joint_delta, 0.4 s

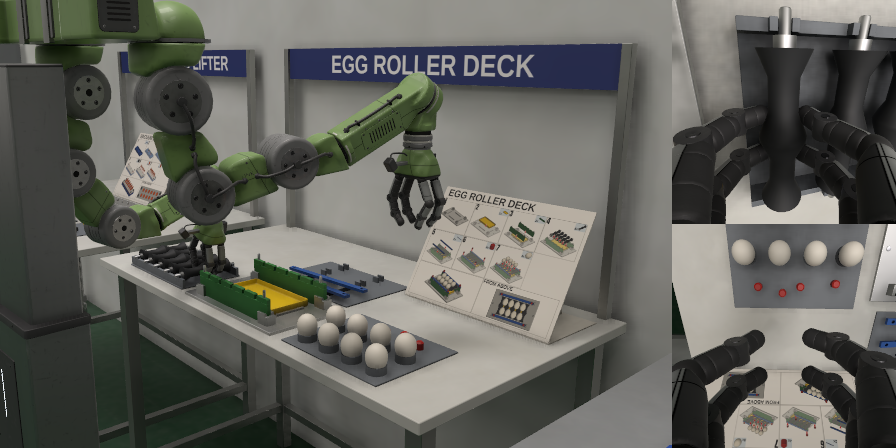R joints 17 14 80 24 106 163 0, 555 -338 1111, 0 0 -100, 0 100 0, 30, tips 18 -23 146, 18 23 147, -18 23 147, -18 -23 147. L joints 7 -14 40 81 117 131 29, 452 307 883, 1 26 -97, 4 96 26, 22, tips 19 18 146, 18 -20 146, -18 -19 146, -18 17 146. Torso joints 782. Base. Camera -535 -1260 1434, 67 71 -23, 73 -68 0

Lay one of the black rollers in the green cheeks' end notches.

R500500500500500500500501t500500500i500500500m500500500r500500500 L483468607489419639406485t499485493i500522491m500523490r500480491 B500500500
